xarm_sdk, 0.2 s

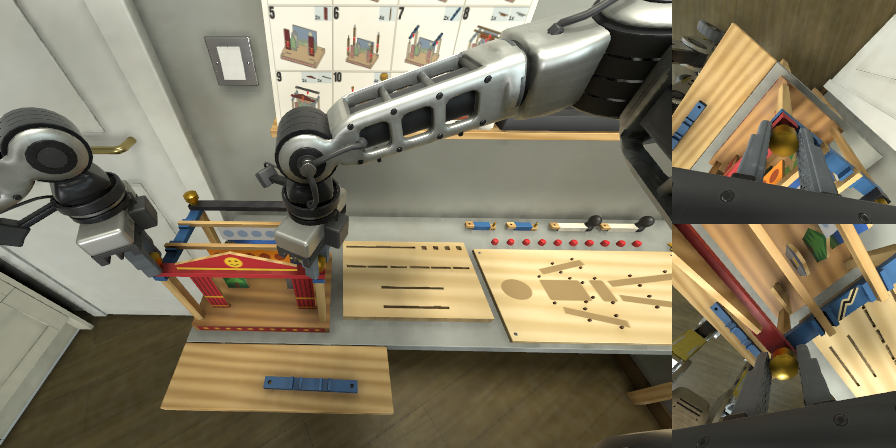R 360 -9 244, 0 0 -100, 84 -54 0, 26. L 396 258 243, 0 0 -100, 94 34 0, 26. Base. Head -7 47. Camera 119 -10 592, 68 -8 -73, -12 -99 0
right.set_servo_cartesian([359.8, -9.2, 243.6, -179.9, 0.1, 57.3])
right.set_gripper_position(200)
left.set_servo_cartesian([396.4, 258.0, 242.7, 180.0, 0.1, 109.6])
left.set_gripper_position(200)
base.move(0.0, 0.0, 0.0)
head.move(-6.9, 47.1)

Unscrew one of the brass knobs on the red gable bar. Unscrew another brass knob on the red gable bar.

right.set_servo_cartesian([359.8, -9.2, 242.6, -179.9, 0.1, 34.3])
right.set_gripper_position(316)
left.set_servo_cartesian([396.4, 258.1, 242.7, 180.0, 0.1, 86.6])
left.set_gripper_position(316)
base.move(-0.1, 0.1, 0.0)
